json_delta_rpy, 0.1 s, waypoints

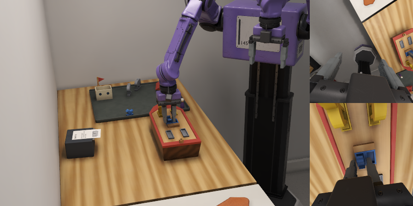R 533 -236 927, 0 0 -100, -64 77 0, 27. L 586 175 1246, 0 0 -100, 0 -100 0, 94. Base. Camera 1987 565 1739, -79 -47 -41, -49 87 -4

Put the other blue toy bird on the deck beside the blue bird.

{"right": {"position": {"x": -9.1, "y": -18.7, "z": 61.8}, "rotation": {"roll": 0.1, "pitch": 0.0, "yaw": 0.2}}, "left": {"position": {"x": -0.3, "y": -0.1, "z": 0.1}}, "base": {"forward": 0.1, "left": 0.0, "turn_left": 0.0}}
